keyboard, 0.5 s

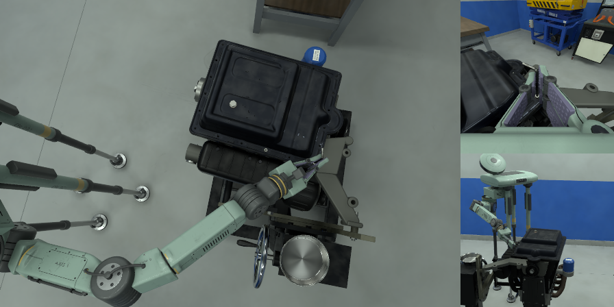R 250 872 127, 81 34 47, 50 0 -86, 4. Camera 1885, 0 99 17, 100 0 0

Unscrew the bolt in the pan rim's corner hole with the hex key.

> d2 r1 q12 x4
